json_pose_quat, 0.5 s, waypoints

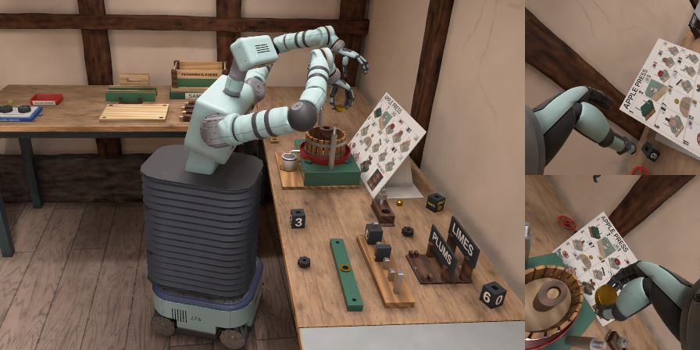R 500 37 1077, 0 0 -100, 86 51 0, 35, tips 13 14 104, 18 61 106, 3 62 105. L 538 360 1111, 33 -9 -94, -91 24 -34, 71, tips 13 3 105, 18 -81 105, 3 -81 105. Base. Camera 561 -1702 1689, -17 87 -47, 98 21 3
{"right": {"position": [0.500, 0.037, 1.077], "rotation": [0.001, 0.493, 0.870, -0.002], "gripper": 0.035, "thumb": [0.013, 0.014, 0.104], "index": [0.018, 0.061, 0.106], "middle": [0.003, 0.062, 0.105]}, "left": {"position": [0.538, 0.360, 1.111], "rotation": [0.104, -0.602, 0.779, -0.139], "gripper": 0.071, "thumb": [0.013, 0.003, 0.105], "index": [0.018, -0.081, 0.105], "middle": [0.003, -0.081, 0.105]}, "base": [0.000, 0.000, 0.000]}

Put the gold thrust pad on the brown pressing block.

{"right": {"position": [0.459, 0.089, 1.009], "rotation": [0.003, 0.492, 0.871, -0.002], "gripper": 0.020, "thumb": [0.014, 0.030, 0.101], "index": [0.017, 0.051, 0.103], "middle": [0.004, 0.057, 0.103]}, "left": {"gripper": 0.072, "thumb": [0.013, 0.003, 0.104]}, "base": [0.000, 0.000, -0.001]}
